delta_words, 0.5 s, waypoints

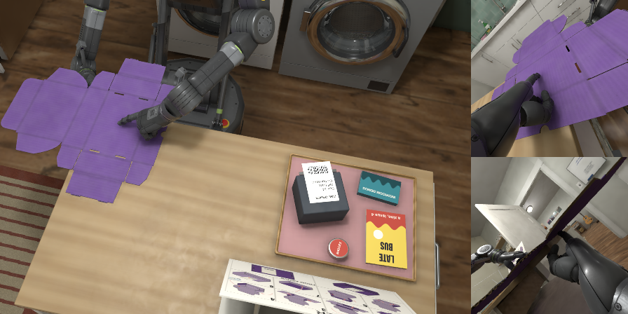R -342 1215 869, 86 -13 -49, -51 -30 -81, 0, tips 31 83 87, 27 144 97, 6 41 64, -9 38 58, -21 37 54. L -177 1182 729, 4 100 0, 100 -4 -2, 4, tips 31 -75 88, 26 -146 94, 5 -42 67, -10 -38 58, -22 -37 55. Base. Camera 1988, 4 87 48, 100 -5 0

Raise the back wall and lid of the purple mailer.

R up 8 near 2 tipaway 2 ccw 1 tipleft 4t500500500i500500500m500500500r500500500l500499501 L right 3 down 8 ccw 1 tipright 3 close 4t500492498i500508509m500502498r501500500l500500500 B500500500
